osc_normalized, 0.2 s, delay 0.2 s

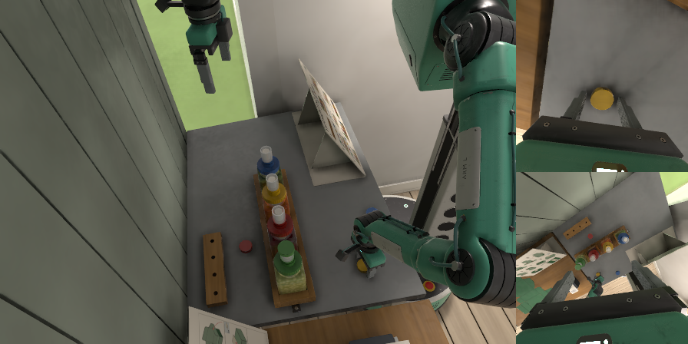R 594 187 613, 0 0 -100, -20 -98 0, 110. L 256 364 16, 0 1 -100, 32 -95 -1, 59. Base. Camera 430 874 1062, 11 -65 -75, -99 -2 -13

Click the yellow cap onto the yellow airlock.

[0.000, 0.000, 0.000, 0.000, 0.000, 0.000, -1.00, 0.000, -0.002, -0.001, 0.000, 0.000, 0.000, 0.60, 0.000, 0.000, 0.000]
